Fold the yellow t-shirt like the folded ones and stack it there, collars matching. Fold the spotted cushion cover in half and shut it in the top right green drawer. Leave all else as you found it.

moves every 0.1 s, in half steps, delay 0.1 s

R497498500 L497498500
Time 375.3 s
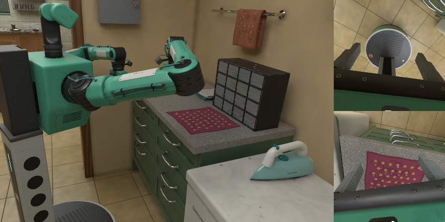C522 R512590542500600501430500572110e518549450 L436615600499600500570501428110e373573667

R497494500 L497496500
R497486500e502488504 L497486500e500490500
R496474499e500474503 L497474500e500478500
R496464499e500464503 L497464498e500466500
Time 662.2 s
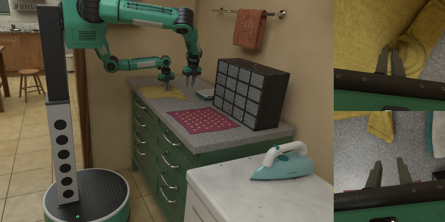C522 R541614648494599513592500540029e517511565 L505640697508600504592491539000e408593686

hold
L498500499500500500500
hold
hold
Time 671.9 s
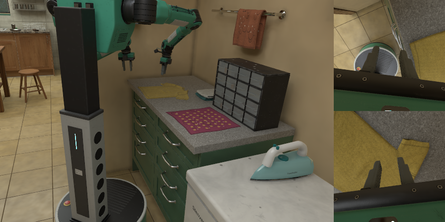C522 R497615725488599504530500595032e536513649 L433611714506599511599496484040e352589667

R505510511501482496500 L521514491498528503497
R505512511501482496500 L524514490499530502500
R506512512501480496503 L524516490499532502500
R506512512501478496500 L524518490499534504500
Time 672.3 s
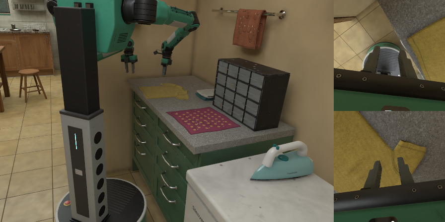C522 R498618727490599502517499598032e533516650 L438614712506599508593497464037e354588669

R506512512501478496500 L525518489498534503500
R507512515501478496500 L528518488498536503500
R507512515501478496500 L528518488498536503500
R508514513501478496500 L528520488498536503500
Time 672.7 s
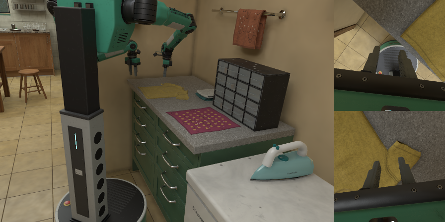C522 R500621731493600501500499600035e529519653 L444619710505600505580499440037e357586672

R506514512501480496503 L527518490498534503500
R505512514501480496500 L524518490498534503500
R507510515501480496500 L524516490498532503497
R506510512501480496500 L523516492498530503500
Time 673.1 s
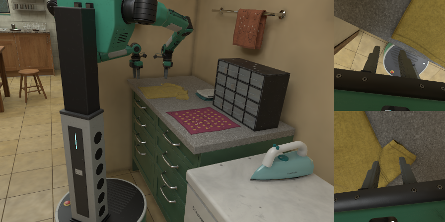C522 R501624734496600500484499599038e525523655 L450623708503600502562500421037e361584675

R506510509501482496500 L521514491499528502500
R504508508500484497500 L519512491499526502500
R504508508500486497503 L516512492499524502500
R504506508501488498500 L515510493499520502500
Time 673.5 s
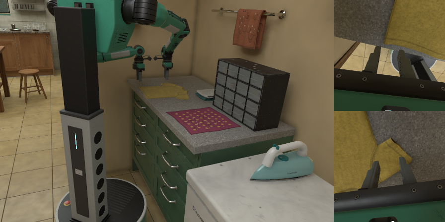C522 R503627737498600500471500596039e520526656 L454627707501600500544500410034e365582677

R501504506501490498500 L512508494500516503500
R502502501501494498500 L506502495499510502500
L501500498500504500500
hold
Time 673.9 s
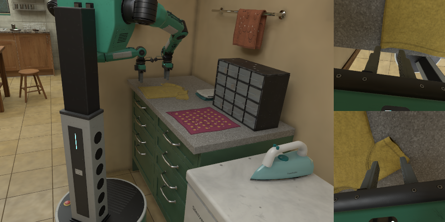C522 R503628739499600500465500594041e518528657 L457628706500600500535500406034e368581678

hold
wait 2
R498496499
R497496498
hold
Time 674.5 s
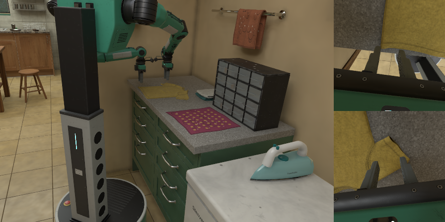C522 R503628739499600500466500594041e518528657 L457628706500600500535500406034e368581678

hold
hold
R500508500500500500497 L503510500
R502520501500500497495 L507524500
R502530501 L510532500
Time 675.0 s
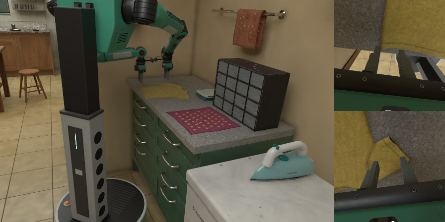C522 R503629739499600500466500594038e517529657 L457629707500600500535500406034e368581678

R500532503 L512536501
R500530503 L510532500
R500524503 L507526500500500500500
R500512500 L504514501
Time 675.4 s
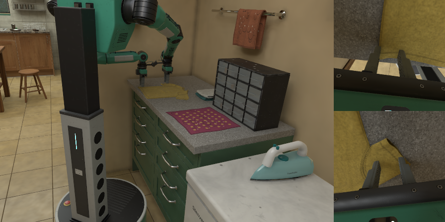C522 R504636740500600500466500594036e510536658 L459637707500600500535500406034e371582677

hold
hold
hold
hold
hold
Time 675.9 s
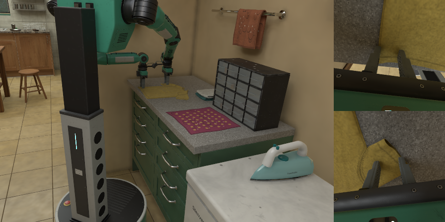C522 R504638741501600500466500594036e507538658 L460639707500600500535500406034e372582676

R499496494
hold
R499496494
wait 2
R499498494 L498500499
R499500494 L498502499
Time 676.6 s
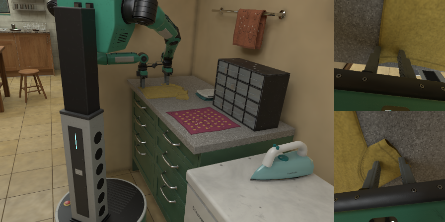C522 R504638741501600500466500594036e508538658 L460639707500600500535500406034e372582676

R498502496 L498504499
R498504496 L500506497
R498504496500500500497 L498506496
R498502496 L497504498
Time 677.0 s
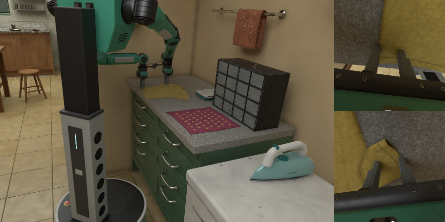C522 R504639741501600500466500594036e507539658 L460640707500600500535500406034e372582676

R498502493 L498506499
R499502494500498500496
hold
R498504496500500500503
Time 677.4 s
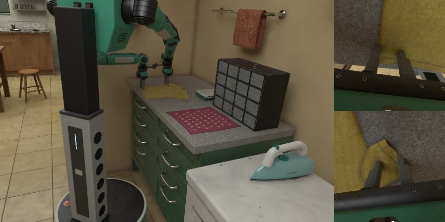C522 R504639741500600500465500594032e506539658 L460641707500600500535500406034e372582676

hold
hold
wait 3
R499502494
R500502493498500499494 L500504497500500500494
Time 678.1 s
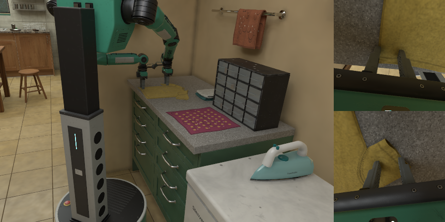C522 R504639741500600501465500594035e506540658 L460641707500600500535500406034e372582676

hold
R500502490500500500490 L499504494502500501495
R501502488 L500504493
R503502490498500499495 L500504493500500500495
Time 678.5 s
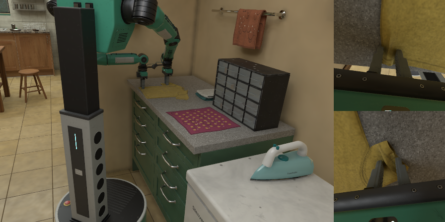C522 R504639740500600501465499594024e507539658 L460641707500600500534500406023e372582676

R503502490 L500506493
R501502488500500500495 L499506494500500500495
R501504488 L500504493
R503504490498500499495 L500506493500500500496
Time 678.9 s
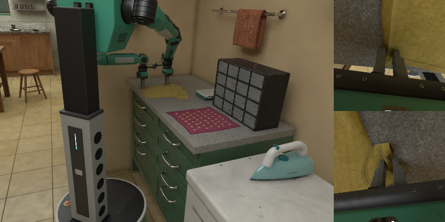C522 R505639739500600501465499594014e509538658 L461641706500600500534500406013e372582675

R503502490 L501506491
R501504488500500500497 L500506493500500500497
R503504490 L500504493
R503504490 L500506493
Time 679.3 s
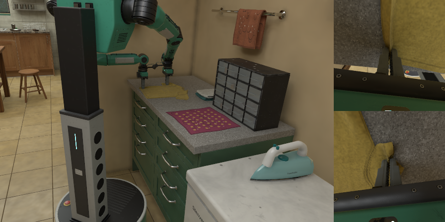C522 R505639738501600501465499594004e511538657 L461641705501600500534500406004e372583675

R503504490497500500500 L500506493
L499506492
R500502493
hold
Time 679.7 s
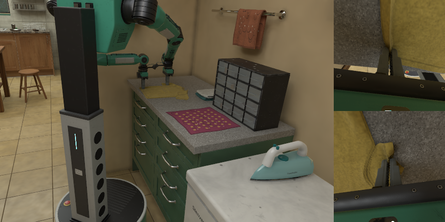C522 R505639738500600500465500594004e512537657 L462641704501600500534500406004e373583675

R500504493
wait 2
R500496493504500501500 L498502496504498505500
R500486493508500503500 L498498496508498506500
R503478492509500504500 L499496494511500505500
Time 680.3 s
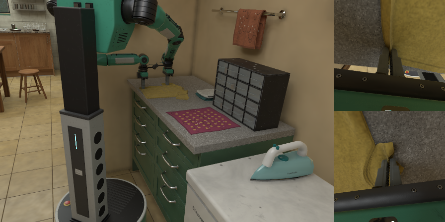C522 R505639737500600501465499594004e514536656 L461641704500600501535501406004e373583675

R501472491510500503500 L499492494511500505500
R501470486512500504500 L499490494512500504500
R503468482514500505500 L499490494512500504500
R505470479512500507500 L500490493514500505500
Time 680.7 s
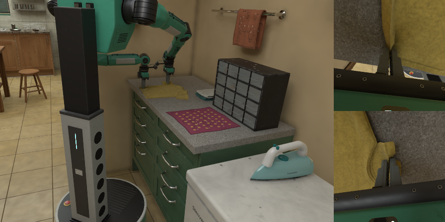C522 R506634736497600509465490593004e525530653 L462639704496599509535510407004e373583675

R508472476514500505500 L501488491514500505500
R508474471514500505500 L503490490514500505500
R509476467515500506500 L503490490515500506500
R513476462515500506500 L502490487517500507500
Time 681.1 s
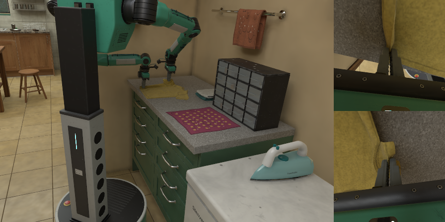C522 R508628731494598519466480592004e537523646 L462637702492598519534521408004e374583674

R513480458515500506500 L502492487515500506500
R513484458517500507500 L502494487515500506500
R515490456515500506500 L502494487518500506500
R516496455515500506500 L503496485518500506500
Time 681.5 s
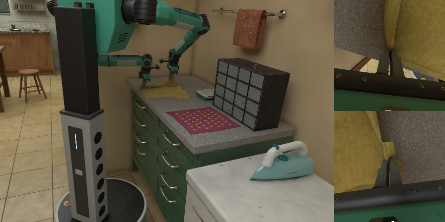C522 R511624723489594531467467588004e548518636 L463636700488594531533533412004e377583673

R513498455517500507500e535496456 L503498485515500506500
R513504455517500507500e533504452 L503498485515500506500
R512508459515500506500 L502498487515500506500
R510512463515500506500 L501500488515500506500
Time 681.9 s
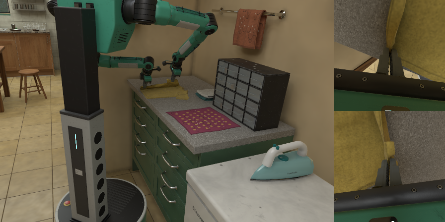C522 R515624713484589543469454584004e557517625 L464635697483589542531546417004e380583671

R509514464516500505500 L500502490515500506500
R508516469515500503500 L500502490515500506500
R504518474514500505500 L501502491515500503500
R504520478514500505500 L500502493515500503500
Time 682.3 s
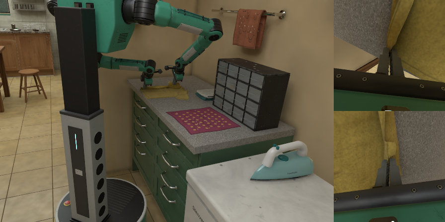C522 R518628706481583553471444578004e562524613 L465636694479583553529556423004e383583670

R503522482514500505500 L498504493514500505500
R501520488512500504500 L498504496511500505500
R500518490512500504500 L498504496509500504500
R498516493512500504500 L497502498510500503500
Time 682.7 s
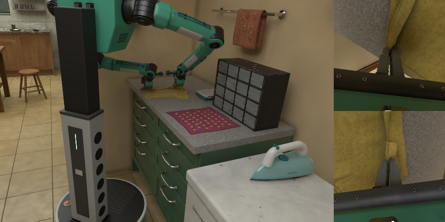C522 R519633702478577560473436572004e563533603 L466637693477576561527565429004e386584668

R498514496509500504500 L497502498510500503500
R497508498
hold
hold
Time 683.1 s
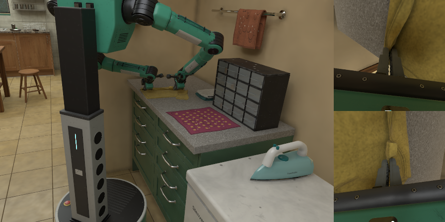C522 R519636702476572565475431568004e563539599 L466638693475572565525570433004e387584667

hold
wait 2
R498498499
R497500500
hold
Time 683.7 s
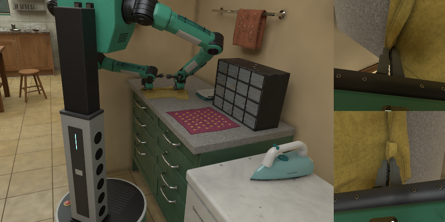C522 R519636702476572565475431568004e563539598 L466638693475572565525570433004e387584667

R496498499
hold
hold
R494496501489500495506 L496498499486500495505
R493496502475500490516 L494496501473500490513
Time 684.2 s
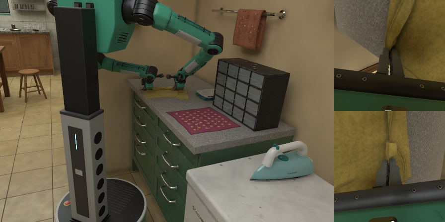C522 R519636702476572565475431568004e563539599 L466638693475572565525570433004e387584667

R492494507469500488500 L493494502469500488500
R496494505467500488510 L494496501469502488508
R499492502468500486500e476444577 L497494500469502488500
R499492502469500488510e476470557 L498492499469500488508
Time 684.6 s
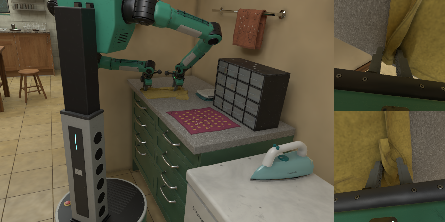C522 R518636703482586548470448580030e560526615 L465637694482586548530551420025e382584669

R496494499468500489500e473484550 L498492499469500488500
R496490502468500489510 L498492499469500488509
R494490501468500486500 L496492502469500488500
R494492501468500486500 L494492501469500488500e485498511
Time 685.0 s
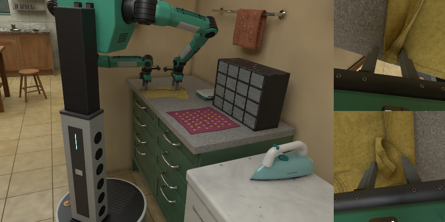C522 R519634704490596527467471590050e555520626 L465636694490596527533529410042e377585670

R496498502471500489500 L494496498471500489500
R500502500473500490500 L496502499473500490500
R501506498474500491500 L497504498475500490500
R503506500475500490500 L497504498475500490500
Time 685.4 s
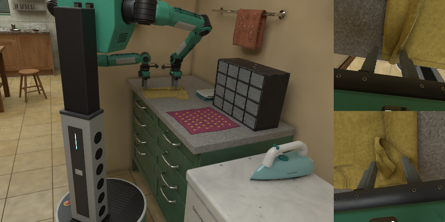C522 R518634704498600505465495594050e548520636 L464636694498600505534505406042e374585672

R502506501475500490500 L496504499474500491500
R501504498475500490500 L495502496475500490500
R502502487485500494500 L499500492485500494500
R504500474 L502498487
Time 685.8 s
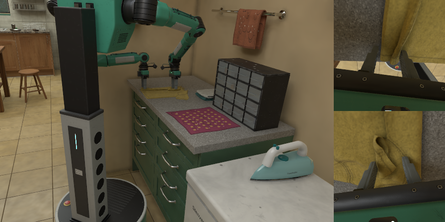C522 R519636705505599486466515593050e540523643 L464637694505599486534485407042e373585671

R508498466 L506498482
R508498466 L507498480
R508498469e520510475 L506498482
R507498470e520512475 L505498484
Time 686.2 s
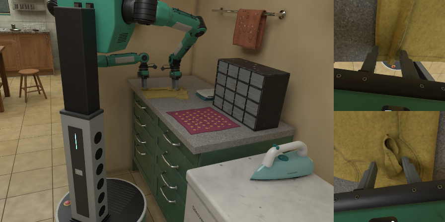C522 R521636698506599484466517592050e543522641 L465637691506598484534483408042e373586670

R506498468 L505500484
R507498470 L505500484
R507498470 L505498484
R505498469 L503498482
